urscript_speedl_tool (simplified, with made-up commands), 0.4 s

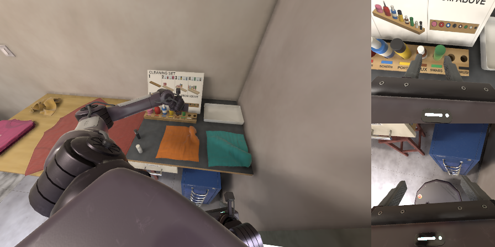R 98 624 85, -28 83 48, 96 23 17, 110. L -32 561 627, 7 76 65, 99 1 -12, 43. Base. Head 38 48. Camera 670, 0 75 66, 100 0 0

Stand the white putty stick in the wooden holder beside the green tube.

right: speedl(in_tool([0.000, -0.001, 0.000, 0.00, 0.00, 0.00]), a=5)
right: rq_move(0)
left: speedl(in_tool([-0.133, -0.126, -0.121, -0.01, 0.13, 0.00]), a=5)
left: rq_move(154)
set_base([0.000, 0.000, 0.000])
set_head([0.00, 0.00])
